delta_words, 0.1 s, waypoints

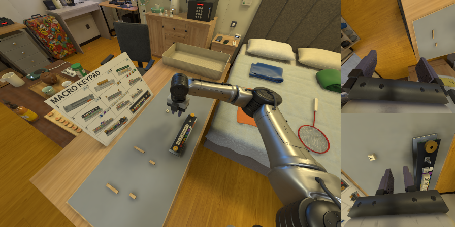R 35 479 358, 0 100 -1, 88 0 -47, 25. L -449 233 -108, 0 100 0, 87 0 50, 94. Base. Head -30 54. Camera 571, 0 81 58, 100 0 0

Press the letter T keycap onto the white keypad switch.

R left 45 down 20 away 60 tipaway 1 cw 1 L right 0 B500500500 E501500
